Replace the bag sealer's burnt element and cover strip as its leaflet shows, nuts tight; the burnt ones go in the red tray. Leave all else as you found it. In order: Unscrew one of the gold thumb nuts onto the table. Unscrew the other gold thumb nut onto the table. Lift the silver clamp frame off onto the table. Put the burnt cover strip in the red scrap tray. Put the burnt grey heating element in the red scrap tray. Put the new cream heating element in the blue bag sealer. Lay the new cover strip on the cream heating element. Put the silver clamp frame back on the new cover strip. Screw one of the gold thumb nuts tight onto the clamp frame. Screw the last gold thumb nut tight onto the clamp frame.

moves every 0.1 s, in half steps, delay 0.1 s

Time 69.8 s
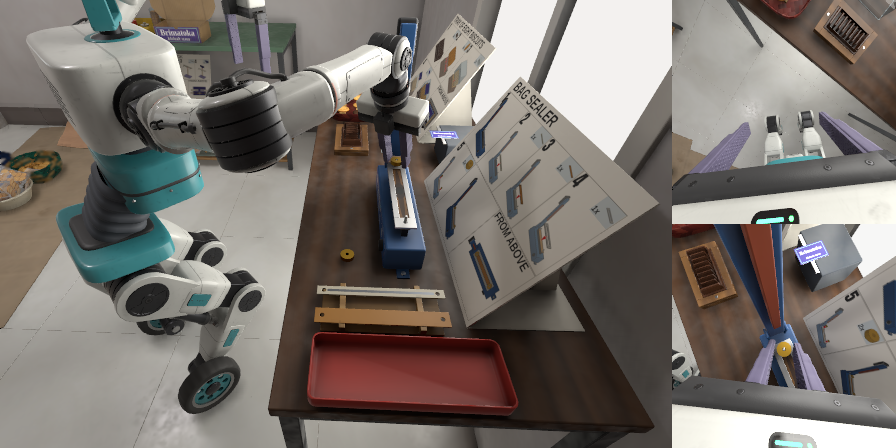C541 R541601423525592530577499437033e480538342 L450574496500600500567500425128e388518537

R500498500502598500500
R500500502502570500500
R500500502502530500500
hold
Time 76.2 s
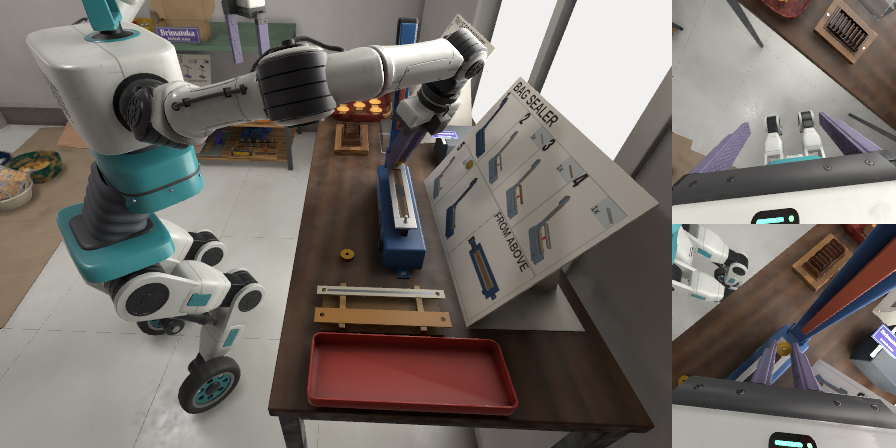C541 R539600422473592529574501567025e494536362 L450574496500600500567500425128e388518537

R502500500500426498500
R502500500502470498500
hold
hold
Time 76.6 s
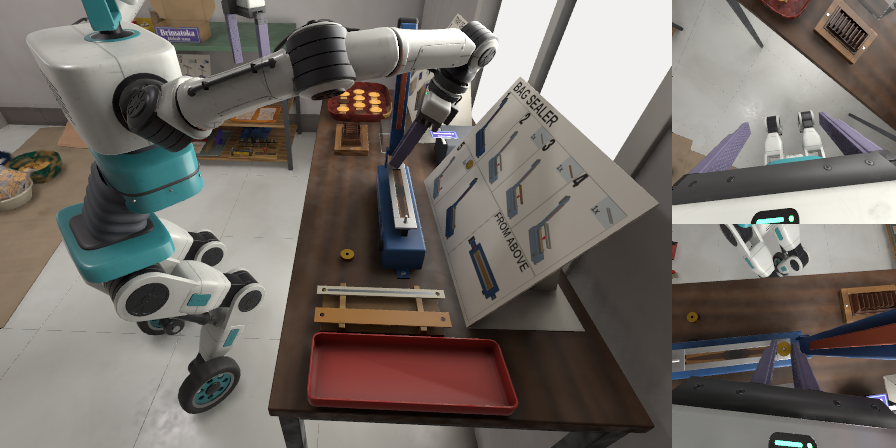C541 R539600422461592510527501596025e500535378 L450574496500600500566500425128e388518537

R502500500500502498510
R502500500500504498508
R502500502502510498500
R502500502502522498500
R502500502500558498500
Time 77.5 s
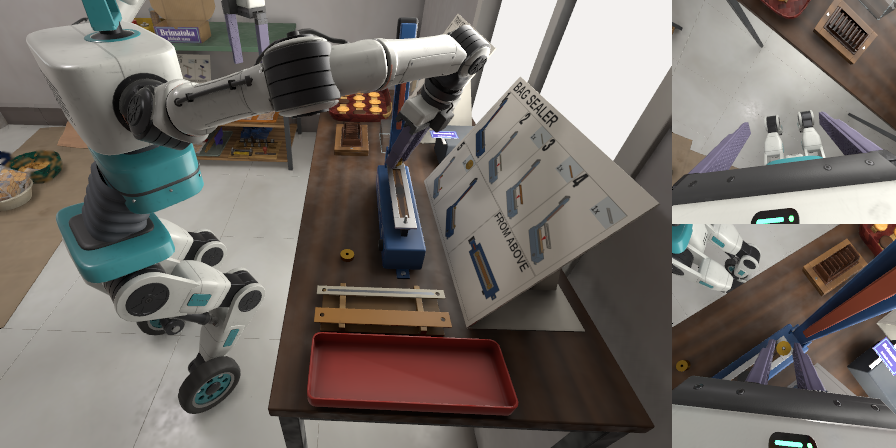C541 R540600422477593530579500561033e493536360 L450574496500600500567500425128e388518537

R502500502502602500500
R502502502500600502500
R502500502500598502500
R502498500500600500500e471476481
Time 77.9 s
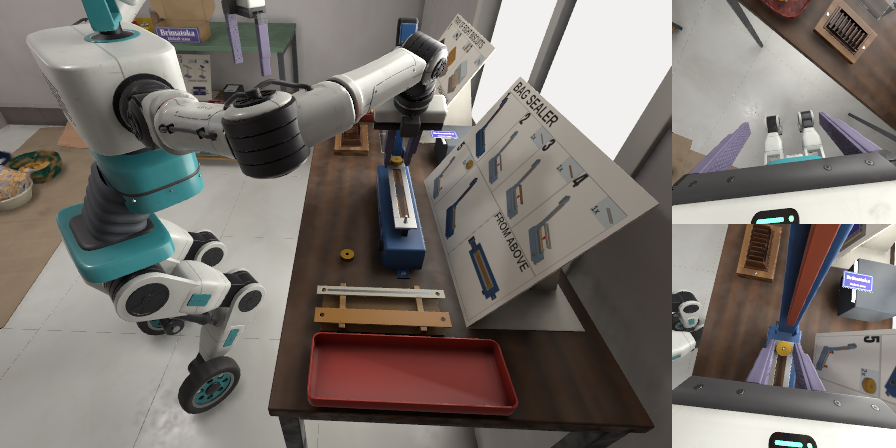C541 R540601423505592538599500488033e484546343 L450574496500600500567500425128e388518537

R502498498502600500500
R502498496502600500500
R502500498500600502500
R500498500500598502500
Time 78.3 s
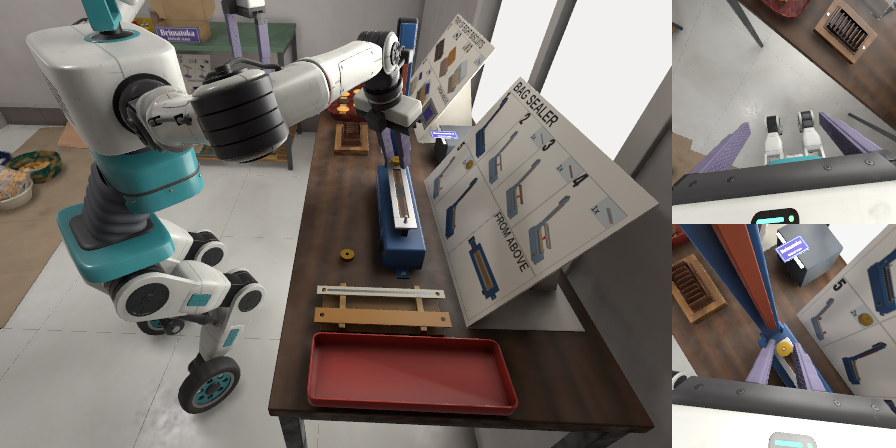C541 R541600422530592525564500423033e479535343 L450574496500600500567500425128e388518537

R500500500502570500500
R500500500502530498500
hold
hold
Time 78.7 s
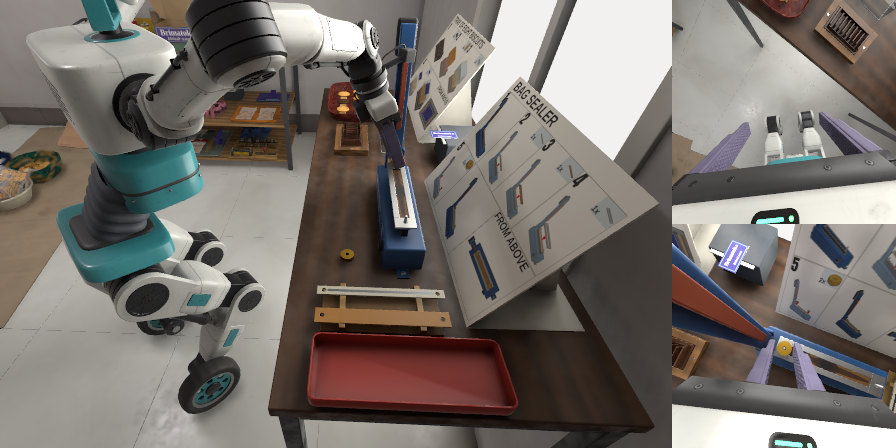C541 R541600422539592507519500402033e479521353 L449574496500600500567500425128e388518537

R500500500500498502483
R500500500500496502500
R500500500500492500500
R500500502500482500500
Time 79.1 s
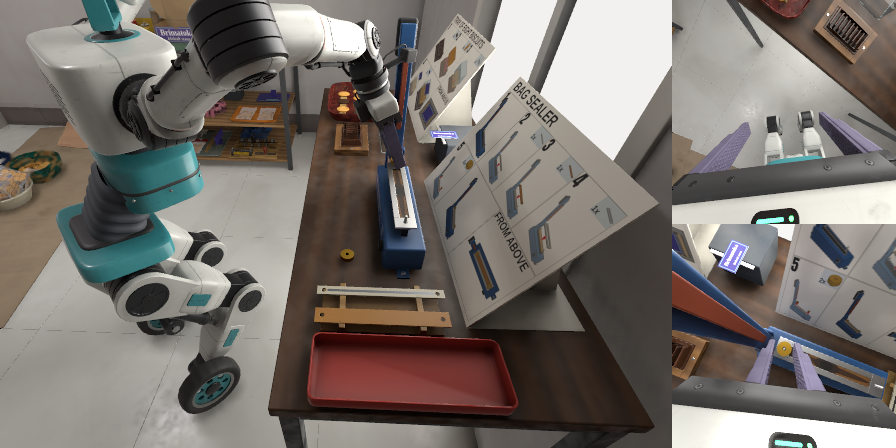C541 R541600422538592508520500402033e479522353 L450574496500600500566500425128e388518537

R500500502500450500500
R500500502502418500500
R500500502502402500500
R498500504500400500500
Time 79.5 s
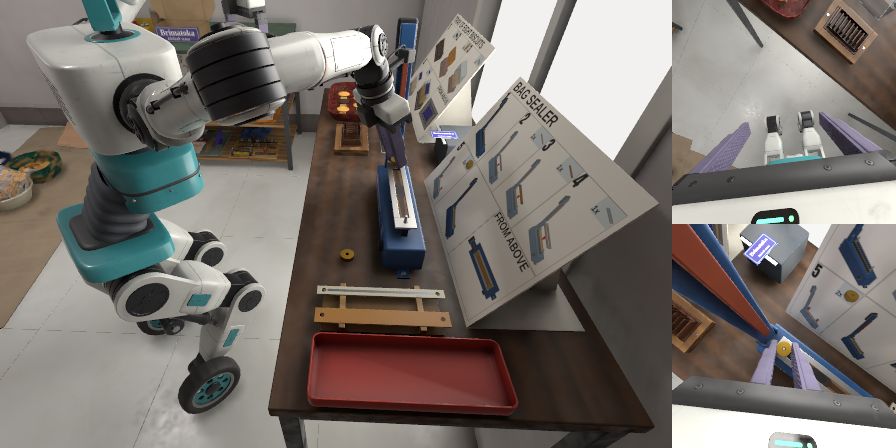C541 R541600422533592521553500415025e479532344 L450574496500600500567500425128e387518537

R498500502500400500500
R498500502500400500500
R498500500500402498500
R498500500500402498500
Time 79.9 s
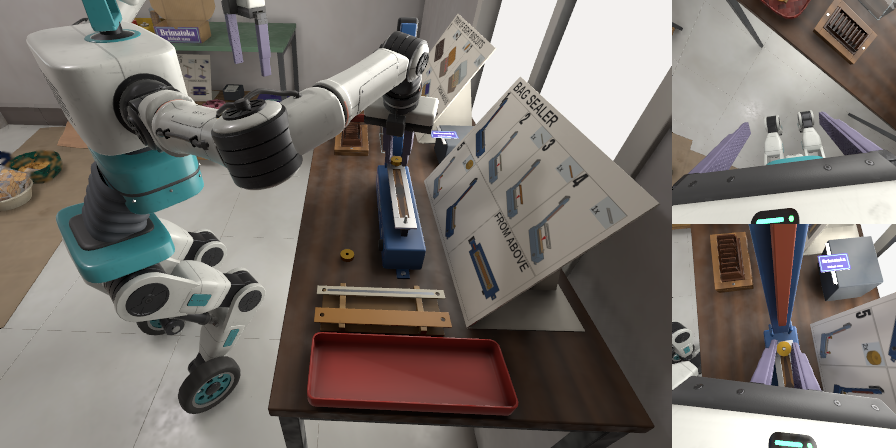C541 R540600423509592538597501476025e484546342 L450574496500600500567500425128e387518537

R498500500500400498500
R498500498500396498500
R500500498500390498500
R500500498500386496500
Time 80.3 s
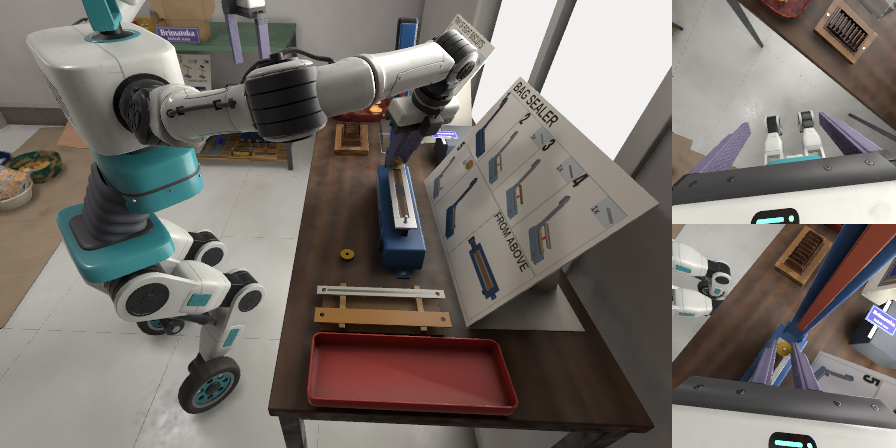C541 R540600423479592534587501550025e492537356 L450574496500600500567500425128e387518537

R500500498500390496500
R502500500500426498500
R502500500502470498500
hold
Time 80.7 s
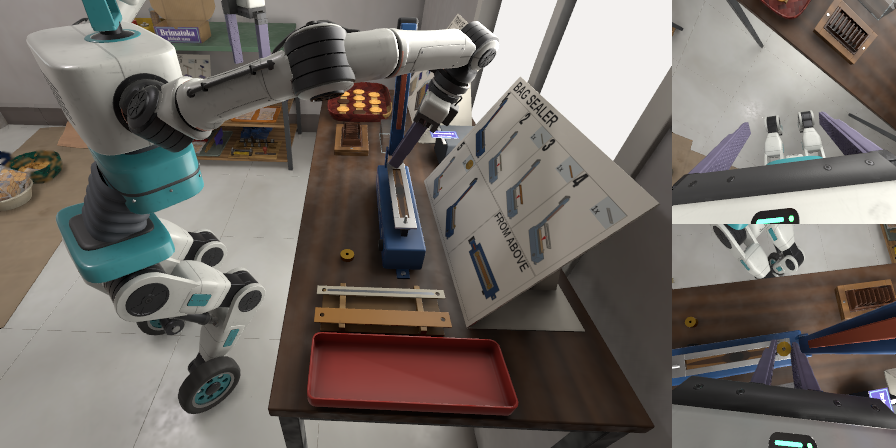C541 R539600422461592511530501595025e500535377 L450574496500600500566500425128e388518536

hold
R502500500500502498510
R502500502500504498507
R502500502502510498500
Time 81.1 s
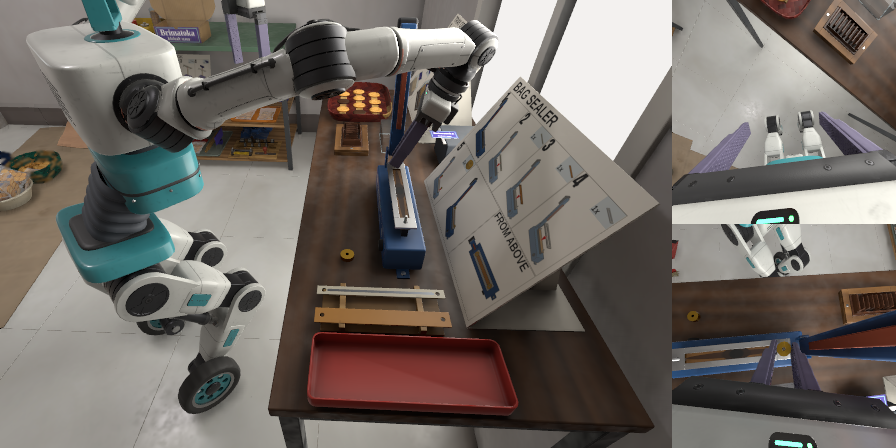C541 R539600422462592510528501596025e500535378 L450574496500600500566500425128e388518537

R502500502502522498500
R502502502500558498500
R506502502500596498500
R504500500500610500500
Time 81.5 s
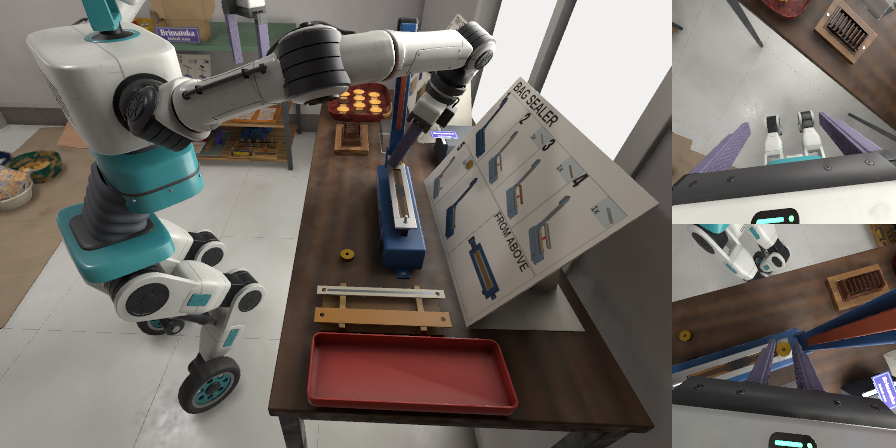C541 R539600422468592521556501583032e498534372 L450574496500600500567500425128e388518537

R502500500502610500500e454534396
R502500502502606500500
R502502502500602500500
R502502502500600502500
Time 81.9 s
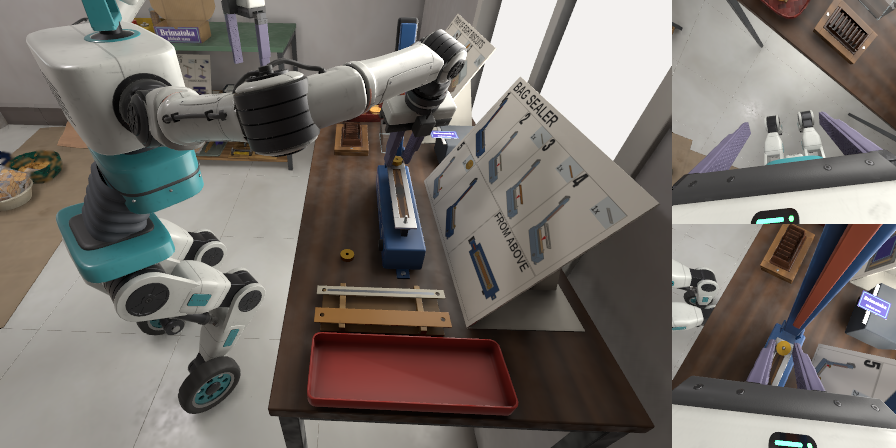C541 R540600422494592538599499516032e488541350 L450574496500600500566500425128e388518537

R502498502502600502500
R502498502500600500500e473482481
R502498500500600500500
R502498496500600500500
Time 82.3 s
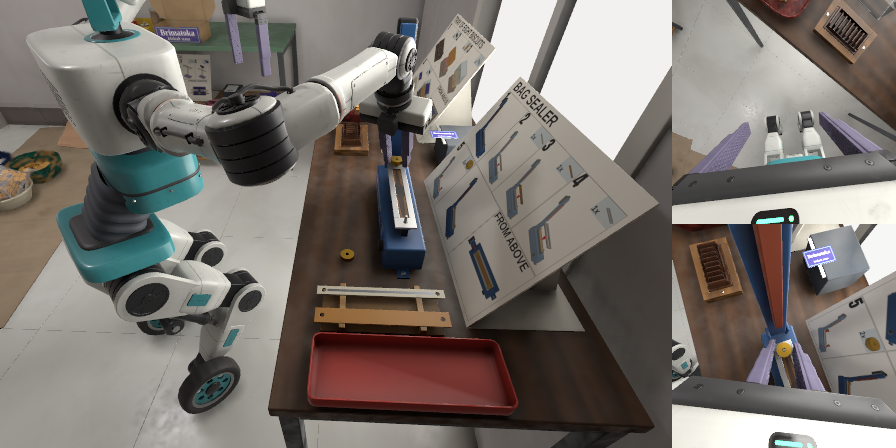C541 R541600423522592532583499444032e482545341 L450574496500600500567500425128e388518537

R502500496500600500500
R500500498502598500500e496400566
R500500500502568500500
R500498500502528500500
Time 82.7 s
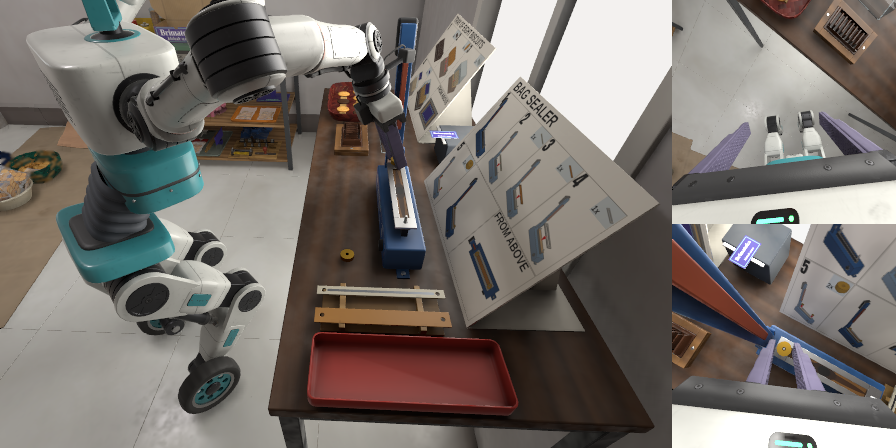C541 R541600422538592509525499403032e479524350 L450574496500600500567500425128e388518536

hold
hold
R500500502500500500483
R500500500500498500500
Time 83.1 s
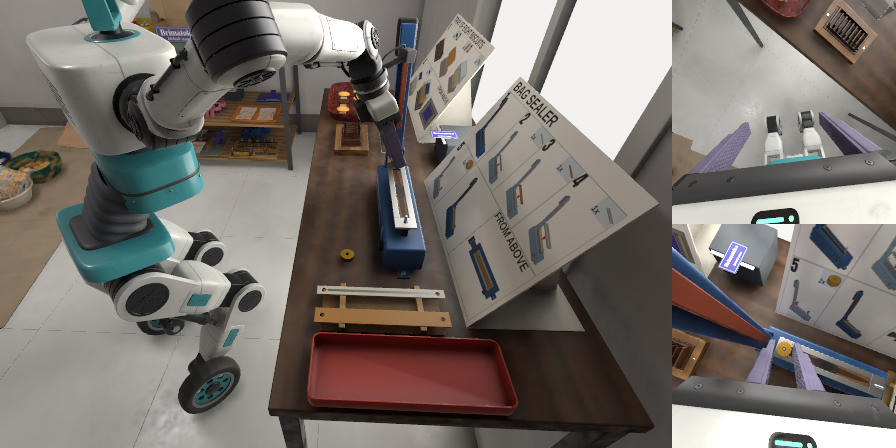C541 R541600422539592507519500402032e479521353 L450574496500600500566500425128e388518537

R500500500500492500500
R500500500500482502500
R500500502500450502500
R500500502500418500500
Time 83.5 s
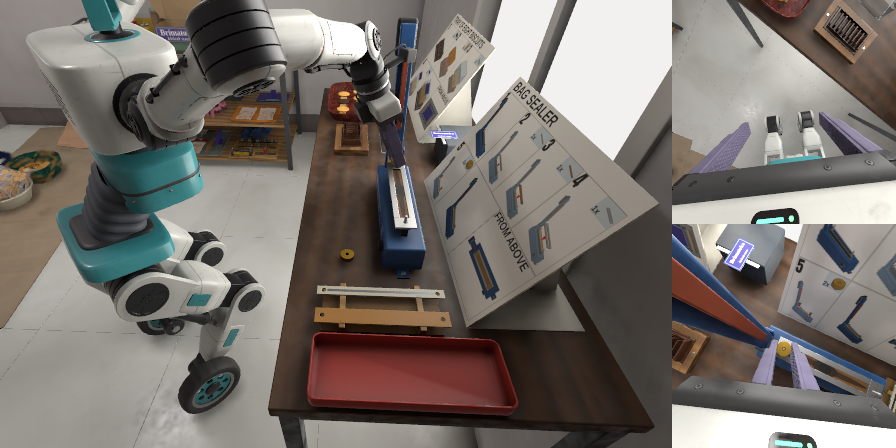C541 R541600422537592511531499405024e479523351 L450574496500600500566500425128e388518537

R498500502502404500500
R498500502500402500500
R498500502500404500500e526580491
R498500502500404500500
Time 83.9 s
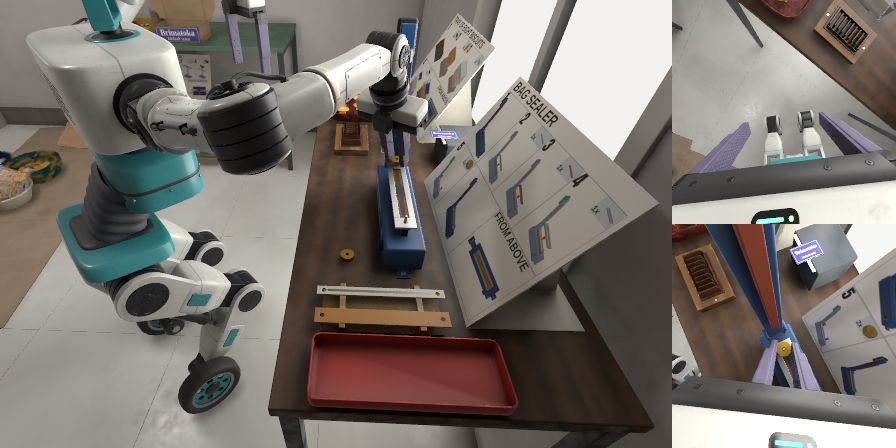C541 R540600423520592533586500448024e480541341 L450574496500600500567500425128e387518537

R498500500500402500500
R498500500500400500500
R498498498500400498500
R498498498500396498500
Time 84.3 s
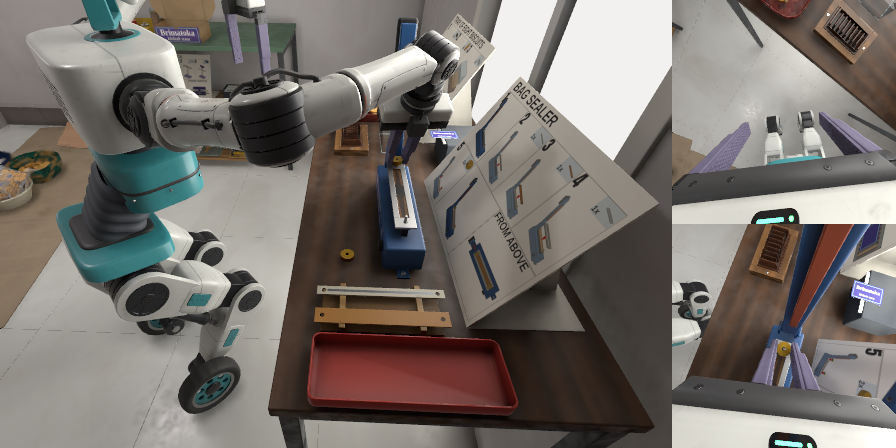C541 R540600423491592538598501520024e487543347 L450574496500600500567500425128e387518537

R500496498500390498500
R500494498500388496500
R500498498500392498500
R500498500500430498500
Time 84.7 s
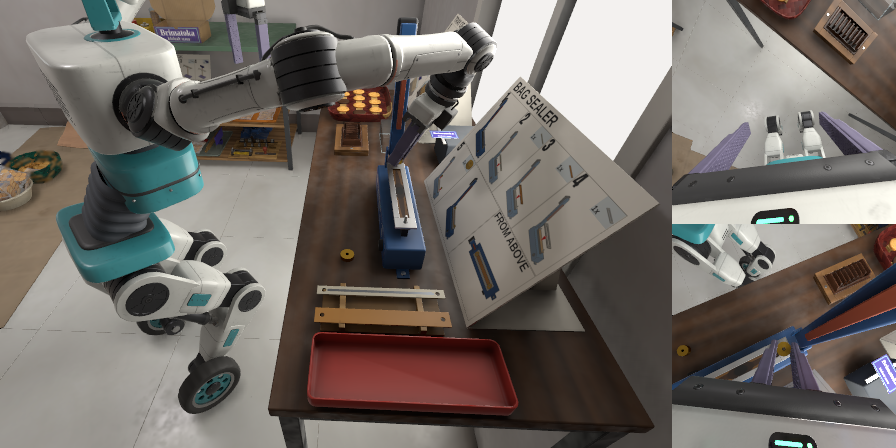C541 R539599422466592521552500586024e497535367 L450574496500600500566500425128e388518537

R500500500500474498500
hold
hold
R502500500
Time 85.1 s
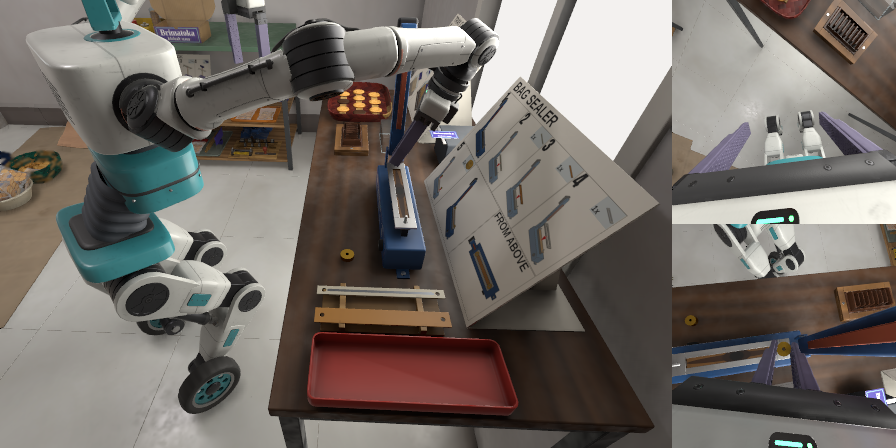C541 R539599422463592513532500595024e499534376 L450574496500600500566500425128e388518537

hold
Re496486510
Re493476516
Re492478514
hold
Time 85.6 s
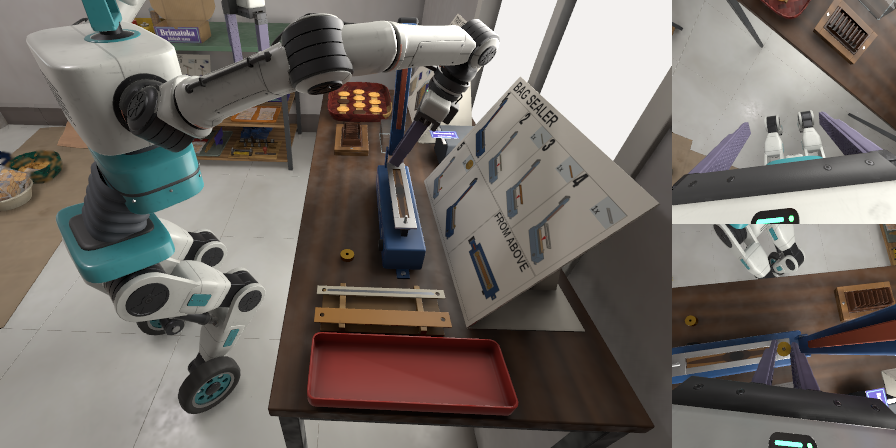C541 R539599422462592513532500595024e499532378 L450574496500600500567500425128e388518537

hold
R502492500
R502486500
R502478502
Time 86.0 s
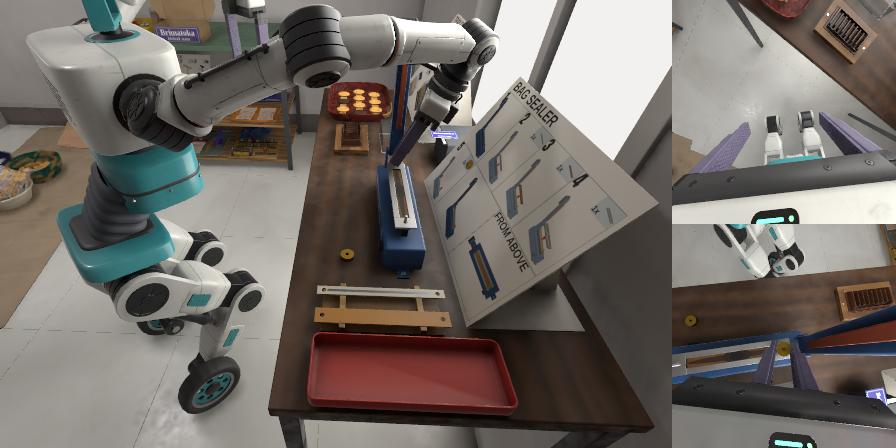C541 R539599422462592513532500595024e498530379 L450574496500600500567500425128e388518537

R500472500500502498500
R486476496498512500500
R470488491500526500500
R454508488500544500500
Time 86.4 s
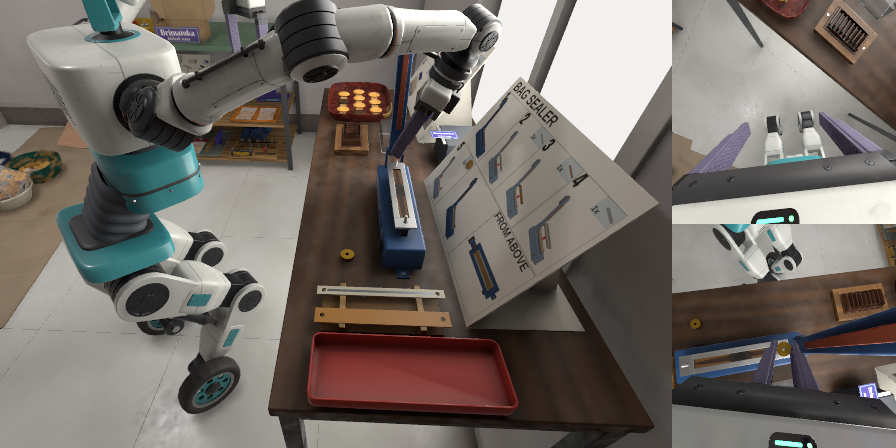C541 R538594422464592514536500593024e497528377 L450574496500600500567500425128e388518537

R441526484500556502500
R441534484500556502500
R447534486500550502500
R452532488500546502500e451526424
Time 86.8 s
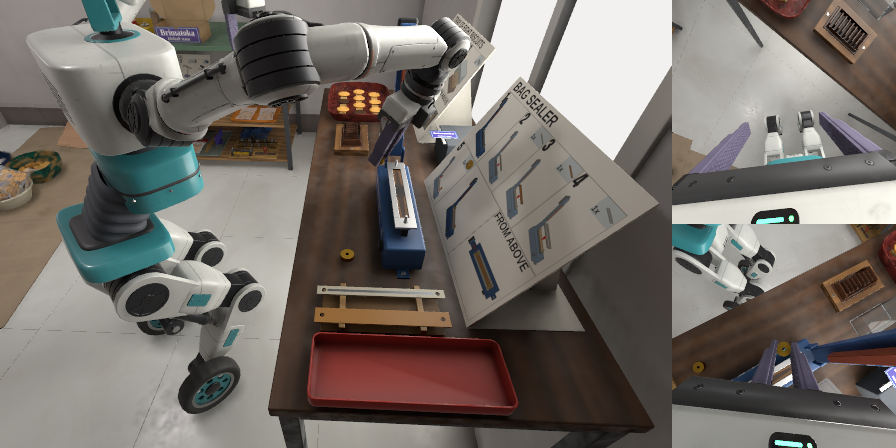C541 R527598419472592526568500573024e487530355 L450574496500600500566500425128e388518537

R455532484500546502500e442500440
R461532475500548500500e432478454
R465536467500552500500e427464465
R472542453500556502500
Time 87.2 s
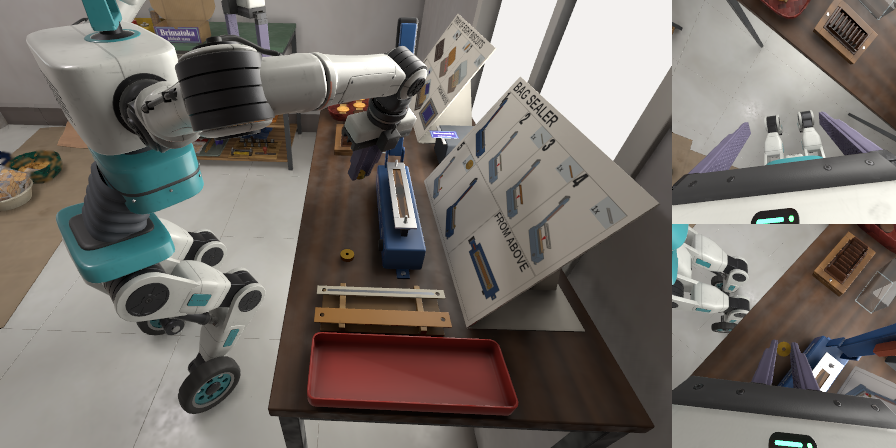C541 R518606415483592535590499544024e474531341 L450574496500600500567500425128e388518537

R482546447500554502500
R489550458498538500500
R493548474498522500500
R498538488
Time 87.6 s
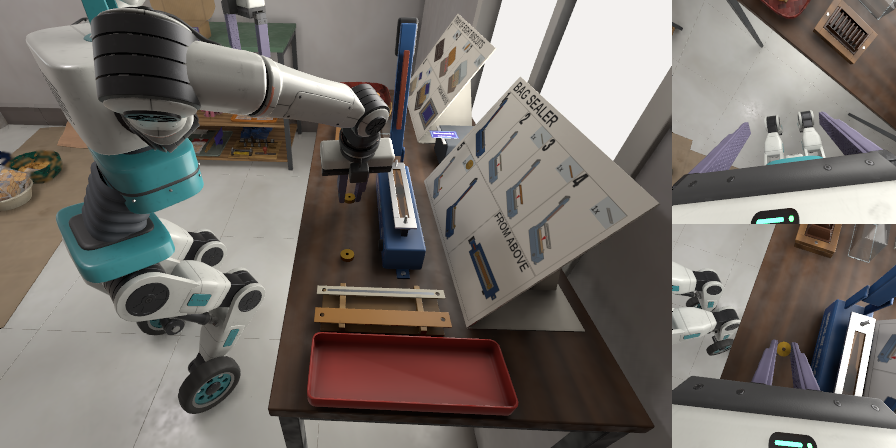C541 R513616406497592540600500508024e461524337 L449574496500600500566500425128e388518537

R500524496
R500512500
hold
hold
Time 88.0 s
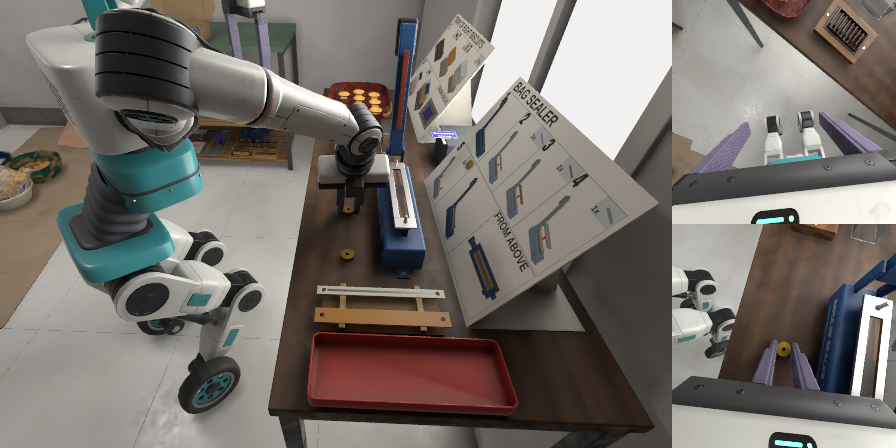C541 R513621404498592539600500504024e461524337 L449574496500600500567500425128e388518537

hold
hold
R500502500500500500530
hold
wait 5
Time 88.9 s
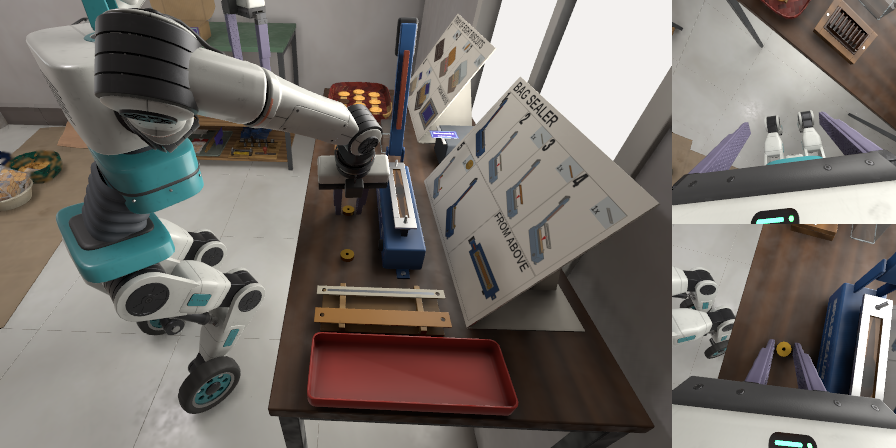C541 R513622404498592539600500504045e461524337 L450574496500600500567500425128e388518537

hold
R500496500
R500486500
R500474500
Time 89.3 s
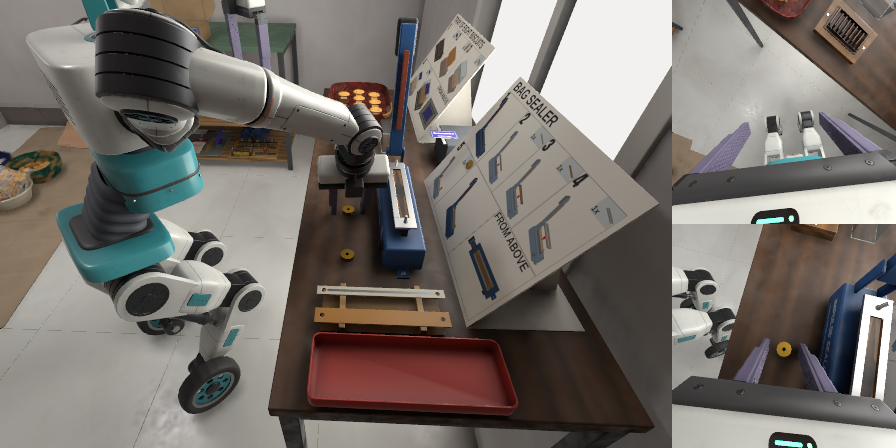C541 R513621404498592539600500504054e461524337 L450574496500600500567500425128e388518537

R502466500498500500500
R504456498
R510438496496502500500
R522422491490502500500
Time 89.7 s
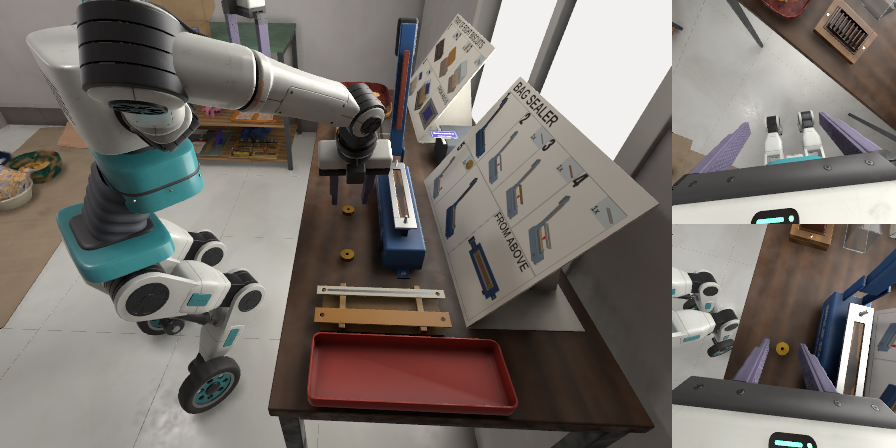C541 R513612404498592538600500504054e459522337 L450574496500600500567500425128e388518537

R543418484480504501500e511464536
R561428478472506501500e532458553
R573450473468508501500e548462566
R579472471466508499500e558472570
